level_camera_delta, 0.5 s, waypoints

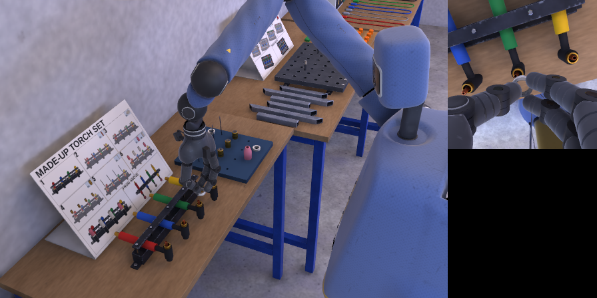R -112 876 1054, 0 100 0, 73 0 69, 2, tips 0 -12 176, 15 13 178, -15 11 178. Base. Camera 998, -3 58 81, 100 5 0

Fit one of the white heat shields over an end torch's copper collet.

R414493341499462501498t500505497i500495498m500495498
